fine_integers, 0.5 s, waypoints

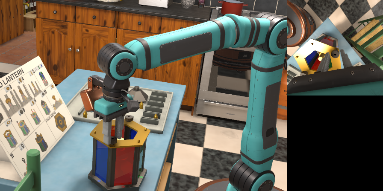R 653 198 198, 0 0 -100, 77 63 -1, 35. Camera 789 1118 731, -21 -89 -39, -98 19 8
65306,19786,19770,-13458,-28358,77,3462

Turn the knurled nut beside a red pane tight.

65293,19809,19612,4860,-31025,47,3462
